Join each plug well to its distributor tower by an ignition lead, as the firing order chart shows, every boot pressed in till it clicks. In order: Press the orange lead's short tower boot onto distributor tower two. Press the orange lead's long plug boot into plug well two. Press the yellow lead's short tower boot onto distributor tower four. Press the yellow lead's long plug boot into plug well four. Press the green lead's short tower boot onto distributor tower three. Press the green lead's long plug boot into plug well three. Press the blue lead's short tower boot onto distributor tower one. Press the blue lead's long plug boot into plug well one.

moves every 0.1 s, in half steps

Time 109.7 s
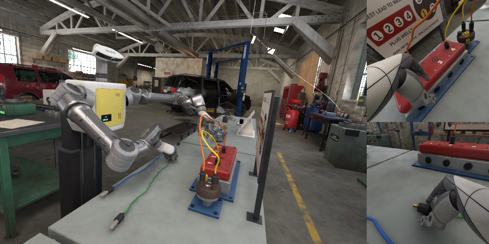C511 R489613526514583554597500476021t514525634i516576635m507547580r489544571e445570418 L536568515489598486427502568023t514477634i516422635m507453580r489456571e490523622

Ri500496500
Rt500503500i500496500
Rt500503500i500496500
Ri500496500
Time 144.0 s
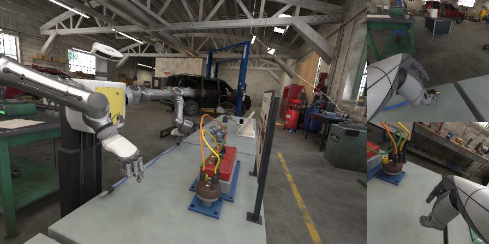C511 R464576389510598517586500450022t514524634i517578635m507547580r489543571e363491363 L498603603522578558593500464023t514477634i516422635m507453580r489456571e486516627

R500498504
L499498503
hold
hold
hold
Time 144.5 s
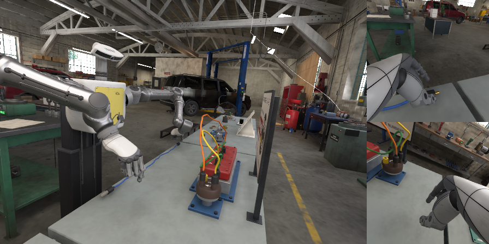C511 R465576389510598517586500450022t514524634i517578635m507547580r489543571e364491363 L498602603522578558593500464023t514477634i516422635m507453580r489456571e485516627

L497516499
L497532499
R498498501 L498536501502502499500
L498532501
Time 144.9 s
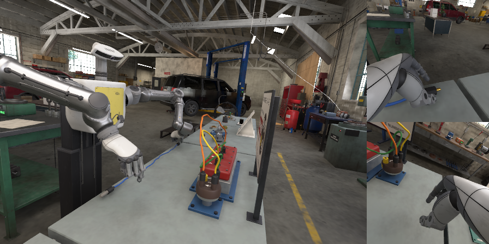C511 R465576389510598517586500450022t514524634i517578635m507547580r489543571e364491363 L498608603523578559593500464023t514477634i516422635m507453580r489456571e487519626

L498528501
L498522501
L497512499
hold
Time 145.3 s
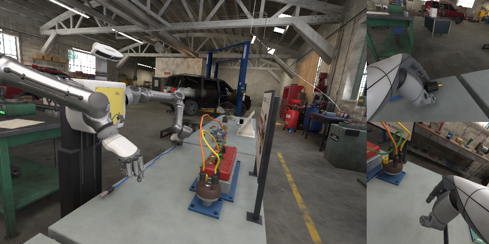C511 R464576389510598517586500450022t514524634i517578635m507547580r489543571e363491363 L498613603523577559593500464022t514476634i516422635m507453580r489456571e488523625

L498500501
hold
Lt500498500i500502500
Lt501495500i500505500
Li500505500
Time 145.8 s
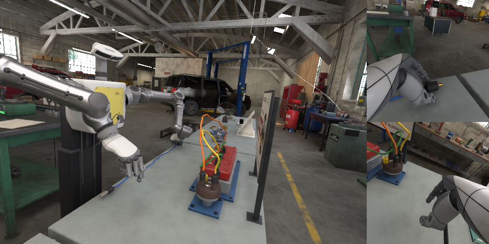C511 R464576389510598518586500450022t514524634i517578635m507547580r489543571e363491363 L498613603523577559593500464018t515474634i516425636m507453580r489456571e488523625

Lt501495500i500505500
Lt501496500i500505500
Lt501496500i500506500
Lt501496500i500506500
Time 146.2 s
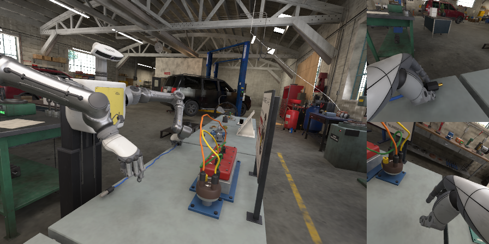C511 R464576389510598517586500450022t514524634i517578635m507547580r489543571e363491363 L498613603523577559593500464010t515469634i517431636m507453580r489456571e488523625

Lt501496500i501506500
Lt500499499i500502499
Lt501487496i502514495m500500499r500500498
Lt502475491i504524490m500500496r500500497
